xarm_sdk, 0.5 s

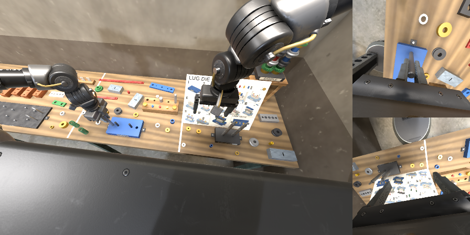R 374 -97 298, 0 0 -100, 0 100 0, 110. L 382 430 111, 0 1 -100, 100 -1 0, 15. Base. Camera 113 7 700, 48 6 -88, 12 -99 0
right.set_servo_cartesian([373.9, -97.0, 298.5, 180.0, 0.0, 180.0])
right.set_gripper_position(850)
left.set_servo_cartesian([382.0, 429.6, 110.9, 179.8, -0.3, 89.5])
left.set_gripper_position(118)
base.move(0.0, 0.0, 0.0)

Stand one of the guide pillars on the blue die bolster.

right.set_servo_cartesian([375.0, -96.3, 298.0, 180.0, 0.0, 180.0])
left.set_servo_cartesian([382.3, 429.7, 79.9, 180.0, 0.2, 89.5])
left.set_gripper_position(0)
